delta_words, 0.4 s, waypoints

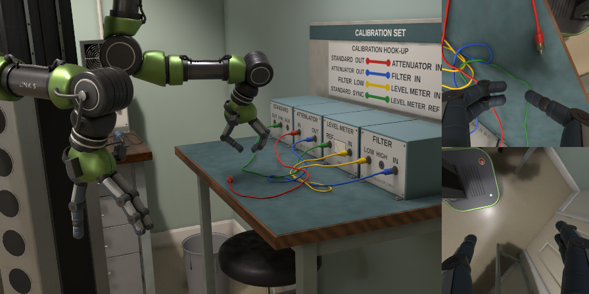R -208 329 805, 20 97 -10, 87 -23 -44, 126, tips 0 -75 146, 12 74 147, -12 74 147. L 59 349 1354, 16 98 7, -92 13 37, 26, tips 0 23 130, 12 -21 131, -12 -21 131. Base. Camera 1257, -1 24 97, 100 5 0

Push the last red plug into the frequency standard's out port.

R right 1 tipaway 0i500500500m500500500 L left 28 down 23 near 53 tipnear 3 ccw 14 tipright 2 open 1t500500500i500500500m500500500 B500500500
